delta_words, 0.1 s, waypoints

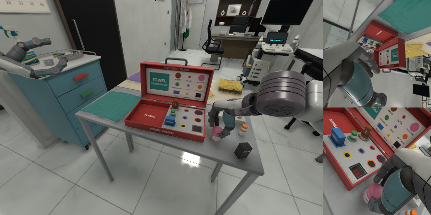R 228 369 365, 0 100 1, -20 -1 98, 41, tips 21 27 153, 30 89 155, 6 89 155. L -379 104 476, 66 -27 70, -58 -77 25, 52, tips 21 -22 153, 30 -94 155, 6 -94 154. Base. Head -6 36. Camera 441, 0 59 81, 100 0 0

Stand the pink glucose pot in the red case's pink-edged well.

R down 9 close 7t500504500i500498500m500494500 L right 0 close 1t500500500i500499500m500500500 B500500500 E499500
